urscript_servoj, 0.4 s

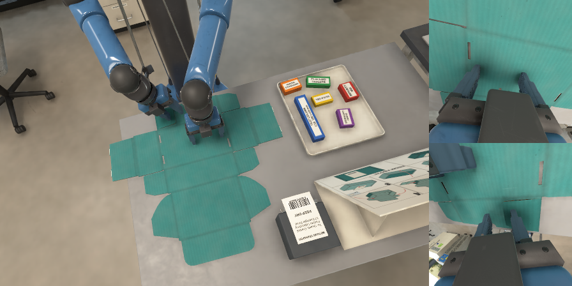R joints -19 -9 95 21 -80 13, 350 -41 31, -1 37 -93, 4 -93 -37, 40. L joints -24 10 73 0 -83 27, 453 51 15, 0 0 -100, 5 -100 0, 80. Torso joints 799. Base. Camera 862 73 805, -43 0 -90, 19 98 -10
servoj([-0.3229, -0.1652, 1.6590, 0.3692, -1.3973, 0.2333]) # right
rq_move(147) # right
servoj([-0.4144, 0.1707, 1.2813, -0.0013, -1.4503, 0.4642]) # left
rq_move(38) # left
set_torso([0.799])
set_base([0.000, 0.000, 0.0000])

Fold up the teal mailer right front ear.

servoj([-0.3424, -0.1661, 1.7792, 0.2609, -1.5381, 0.3019]) # right
servoj([-0.4144, 0.1764, 1.2445, 0.0021, -1.4204, 0.4634]) # left
set_torso([0.798])
set_base([0.000, 0.000, 0.0004])
